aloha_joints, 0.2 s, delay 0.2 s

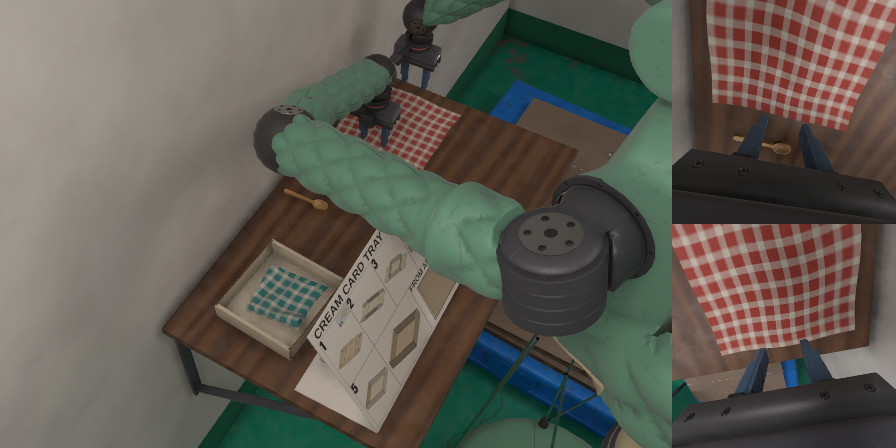R joints 81 38 -121 72 94 -52 -74, 866 -352 75, 0 0 -100, 94 34 0, 45. L joints 74 6 -112 69 82 -63 -2, 793 -142 75, -1 0 -100, -94 -34 1, 45. Torso joints 935. Base. Camera -149 799 1534, 45 -39 -81, -66 -75 -1
[1.292, 0.097, -1.949, 1.210, 1.432, -1.099, -0.030, 0.41, 1.408, 0.662, -2.111, 1.265, 1.637, -0.915, -1.295, 0.41, 0.935, 0.000, 0.000, 0.000]

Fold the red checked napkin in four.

[1.236, 0.057, -1.973, 1.110, 1.425, -1.050, -0.068, 0.41, 1.344, 0.617, -2.124, 1.172, 1.657, -0.860, -1.333, 0.41, 0.936, 0.000, 0.000, 0.000]
